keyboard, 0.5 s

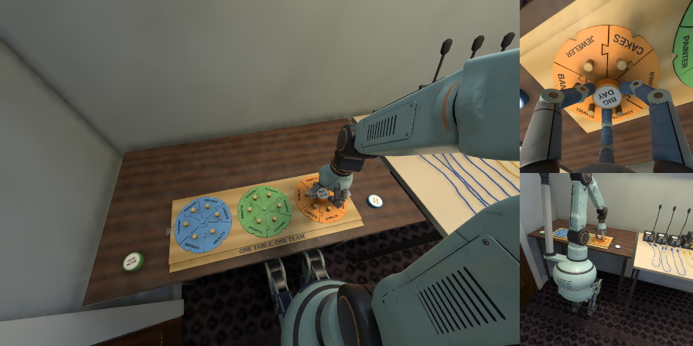R 217 528 273, -1 100 1, -74 -1 67, 41, tips 0 -27 146, 25 15 146, -25 16 146. Base. Head -12 56. Camera 1358, 0 83 56, 100 0 0

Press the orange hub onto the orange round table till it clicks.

> d1 f5 s1 x15 thumb -1 0 1 middle 1 1 0
